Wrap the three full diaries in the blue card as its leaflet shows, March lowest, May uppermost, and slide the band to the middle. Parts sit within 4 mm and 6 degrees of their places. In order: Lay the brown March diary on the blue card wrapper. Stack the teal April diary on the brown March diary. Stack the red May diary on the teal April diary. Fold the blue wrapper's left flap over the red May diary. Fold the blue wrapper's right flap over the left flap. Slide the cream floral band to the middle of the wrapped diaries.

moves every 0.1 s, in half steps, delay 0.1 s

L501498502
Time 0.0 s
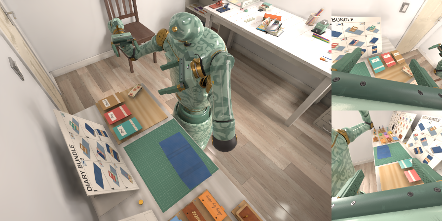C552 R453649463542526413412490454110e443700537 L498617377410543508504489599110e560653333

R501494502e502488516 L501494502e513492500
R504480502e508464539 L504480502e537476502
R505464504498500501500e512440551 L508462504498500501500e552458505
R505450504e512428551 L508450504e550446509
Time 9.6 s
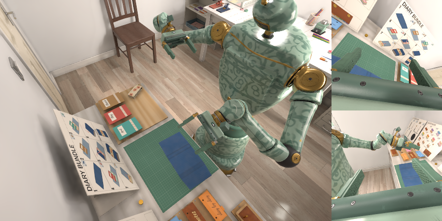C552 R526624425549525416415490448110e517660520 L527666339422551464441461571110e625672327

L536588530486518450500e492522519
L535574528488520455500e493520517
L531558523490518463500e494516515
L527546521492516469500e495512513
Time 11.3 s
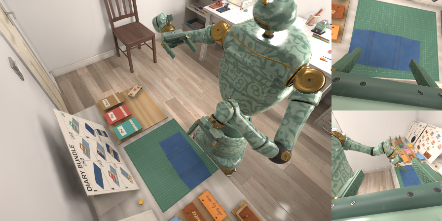C552 R526621424550519416416488447110e517660520 L538689348447579469450500587110e624678332

R480452483468498492500e495500493
R468440479461502488500e494498490
R453434478457508484500e496500491
R434432479454516480500e496500491
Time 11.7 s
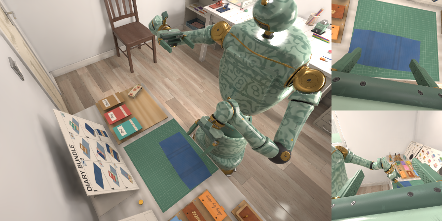C552 R520610419550493414414482452110e515659518 L538689348447579469450500587110e624678332

R412436478454526476500e496500491
R387444479458536473500e494500490
R361460481464546470500e493498487
R341484484473554465500e493498487
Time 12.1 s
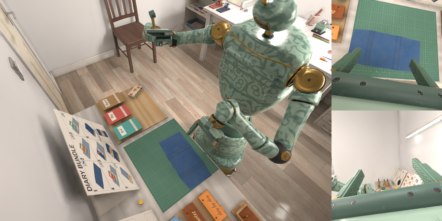C552 R498597414527458413404487477110e514658515 L538689348447579469450500587110e624679332

R326514487485560460500e493498487
R319548491497564458500e493498487
R319584495512566456500e494496486
R329618503526564455500e494496486
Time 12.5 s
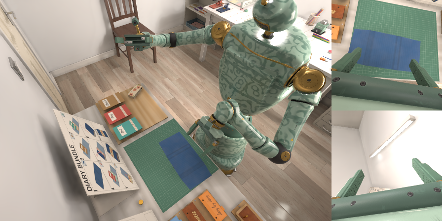C552 R460603411474452416403514522110e512657512 L538689348447579469450500587110e624678332

R351644512539558455500e493496487
R378662522548550455500e494494490
R405674531557540456500e494492490
R431672541559530457500e494492490
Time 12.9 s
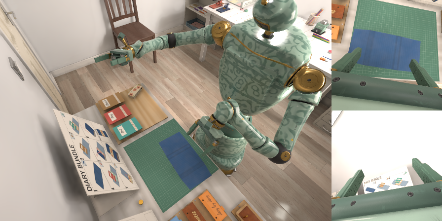C552 R429636414432493427428527564110e511656509 L538689348447579469450500587110e624678332

R458664546560520459500e493490492
R480646551556512462500e494490495
R497626553553506464500e494490495
R508604549546502468500
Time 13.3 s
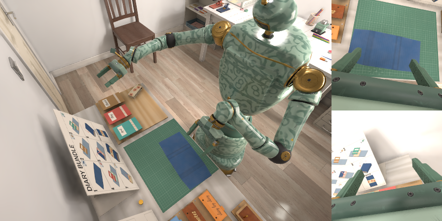C552 R421671425429542444444513582110e510654508 L538689348447579469450500587110e624679332

R513584543537498472500
R516564538530496477500
R516546529524496481500
R512530520514496487500
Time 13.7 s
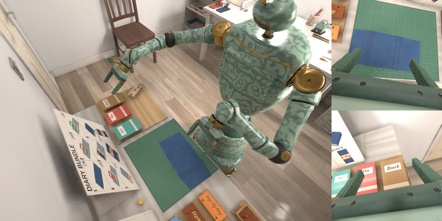C552 R424688434440568458443501582110e509653507 L538689348447579469450500587110e624679332

R506514510506498492500
R502504505504500497500
hold
hold
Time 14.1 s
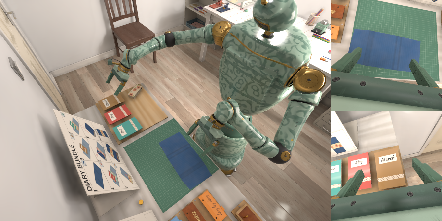C552 R425691436444573461442500582110e509652507 L538689348447579469450500587110e624679332

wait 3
R503498499
hold
R502498501
hold
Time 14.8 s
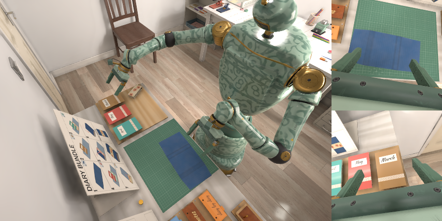C552 R426691436444573461442500582110e509652507 L538689348447579469450500587110e624679332

hold
R496520498500500500492 L483512489499500502480
R490544493501500498500 L464526479
R487562486503500499500 L444540468498498504500
R486566488 L431548459499498506500
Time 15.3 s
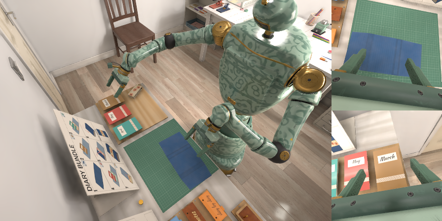C552 R424699434445574461442500582102e509655503 L531694343446578468450500586090e622679333

R489558490 L426550456499498506500
R492544494501500498500 L428550457497498505500
R496532498 L434548463497498505500
R499522497 L445544467499498506500
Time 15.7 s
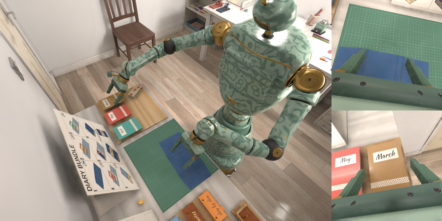C552 R422710432446575462442500582102e509659497 L515706334445577467448500586090e615677336

R500512500 L465542477
R502504501501500503481 L483540489
L493532496
R502498501500500500500 L500522500
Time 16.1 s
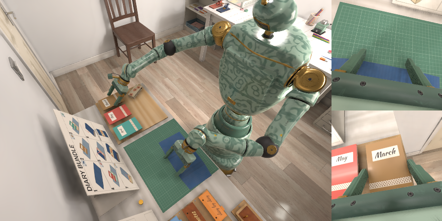C552 R422712432445574462442499581089e509660496 L509715331444576467448499585090e612677339

L502512501
R500498500500500500493
R500500500500500500504
hold
hold
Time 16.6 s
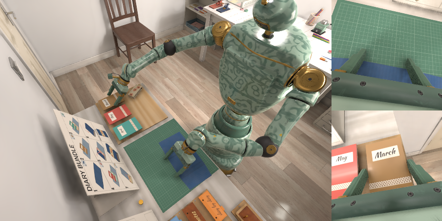C552 R422712432445574462442499581089e509660496 L509716331443575466448499585090e612678339

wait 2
R504478497 L515502510
R511458492 L529504522503498499500
R534454479 L541504530501496498500
R558460463 L546504533502494496500
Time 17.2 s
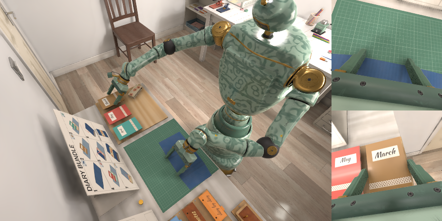C552 R424707431445574462442499582089e509658499 L513716334444575466447499585090e616680338

R573472451 L547504536505494496500
R584484443 L548504537505494496500
R589494443 L544504532502494496500
R590498441498498499500 L536502526503494495500
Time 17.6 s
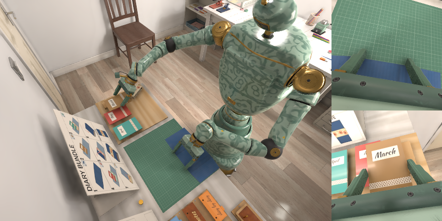C552 R440701420444574462442499582089e510659502 L522716341446576464444499583090e622685339

R588500440 L520486513
R588502440 L511466497
R590502441 L525454475
R590500441 L546454456500500500460
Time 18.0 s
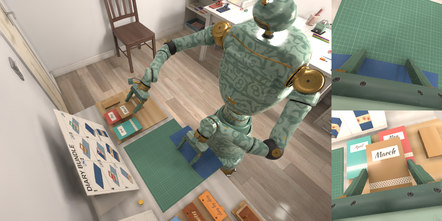C552 R460702408445574461442499581089e511664497 L527711342448577464442499582090e624684337

R588498440 L560456446500502500460e557486460
R587500442 L569460442500506500460e572482457
R589502443 L575470443499510502460
R589500443499500497500 L579480444498516504460
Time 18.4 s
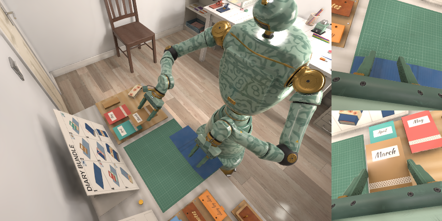C552 R479701395444573461442499581089e513669487 L541702330446577466445499583050e640680328

R589500443 L583486446498518504460
R586500444500500500500 L584488447499518502479
R587500442 L581488450498520504500
R587500442 L573490455498518504500
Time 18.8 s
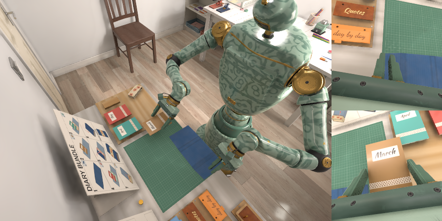C552 R499701382445574461442500582089e517674472 L559700319440575472457499590000e665668320

R589500443 L557492465499514502500
R588500445 L537494477499508502500
R588500445 L519496490500504500500
R588502445 L506498497500502500500
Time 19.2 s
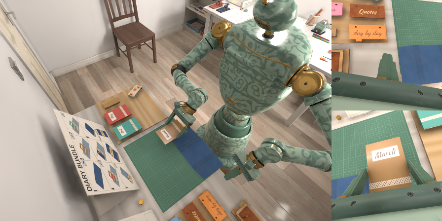C552 R518702370445573461442500582089e527679455 L570698312437574477465499594000e677658319

R585506445
R582514448
R572528454
R559540461
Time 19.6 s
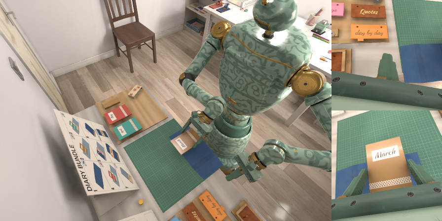C552 R536704358444573461442500582089e539680442 L570698311437574477465499594000e678658319

R544538471
R530528482
R515516492498498499500
hold
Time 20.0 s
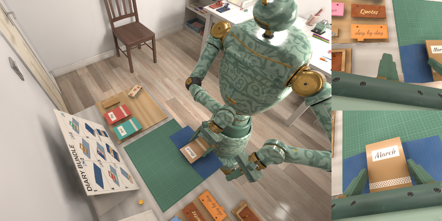C552 R545711352444573461442500582089e544681438 L570698311437574477465499594000e677658319

hold
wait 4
L502500501
hold
L502498501
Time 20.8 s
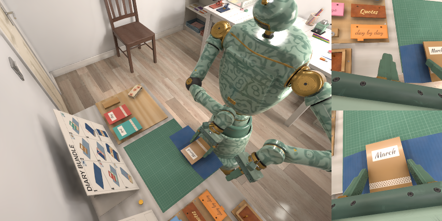C552 R545712352445573460442501581089e544681438 L570699312437574477465499594000e678658319

hold
hold
R504508500502500501500
R507516499
R507514499
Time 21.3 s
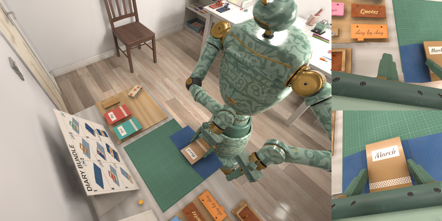C552 R546713352445573461442500581089e544681438 L570698312437574477465499594000e678658319

R502510501
R500506500
R502502501500500500511
hold
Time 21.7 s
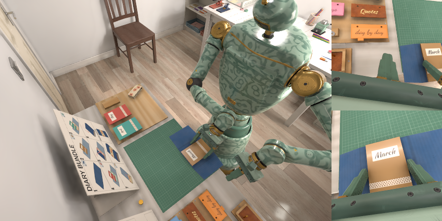C552 R546715352445573461442500581089e545681438 L570698312437574477465499594000e678658319

hold
hold
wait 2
R496476503
R488454505
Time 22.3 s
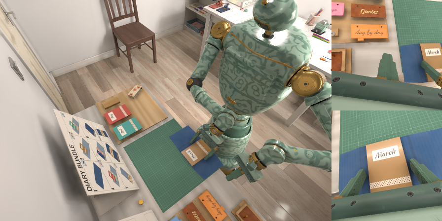C552 R546715352445573461442500581100e544681438 L570698312437574477465499594000e678658319

R463446514
R435450525
R414458534
R403470537
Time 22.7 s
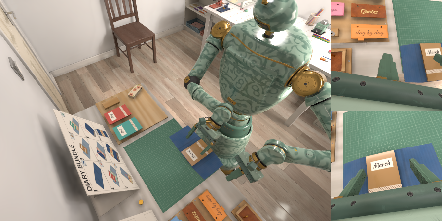C552 R536704356445573460441500581100e536679443 L570698312437574478465499594000e678658319

R401484538
R401496538
R400500540
R400500540498502499500
